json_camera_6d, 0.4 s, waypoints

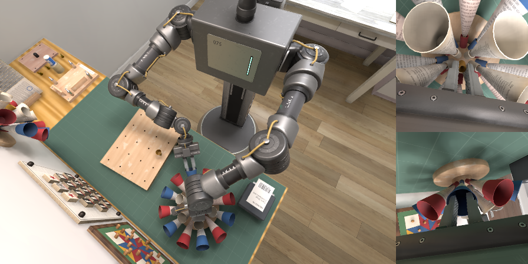R -31 173 826, 19 97 15, 98 -19 -2, 18. L -4 314 784, -4 40 92, -4 -92 40, 14. Base. Camera 925, -7 -40 -91
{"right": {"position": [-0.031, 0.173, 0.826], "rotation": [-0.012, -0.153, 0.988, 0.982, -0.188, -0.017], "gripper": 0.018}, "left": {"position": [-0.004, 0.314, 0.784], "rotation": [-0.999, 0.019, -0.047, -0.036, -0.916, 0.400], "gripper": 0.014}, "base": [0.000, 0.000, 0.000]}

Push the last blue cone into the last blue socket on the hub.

{"right": {"position": [-0.029, 0.186, 0.824], "rotation": [-0.012, -0.153, 0.988, 0.982, -0.188, -0.017], "gripper": 0.020}, "left": {"position": [-0.004, 0.315, 0.785], "rotation": [-0.999, 0.019, -0.047, -0.037, -0.917, 0.398], "gripper": 0.009}, "base": [0.000, 0.000, 0.000]}
